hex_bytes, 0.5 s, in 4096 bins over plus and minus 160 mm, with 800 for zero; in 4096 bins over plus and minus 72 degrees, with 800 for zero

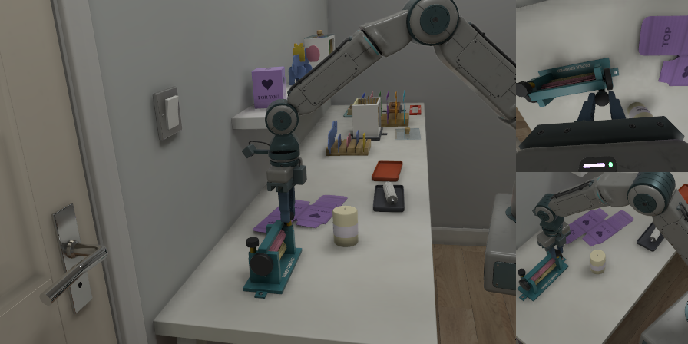R 31 437 1073, -1 100 0, 38 0 93, 24. Base. Camera 543, -3 30 96, 100 8 0

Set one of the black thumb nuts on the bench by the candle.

8017FB7F2801801195FFF800800800
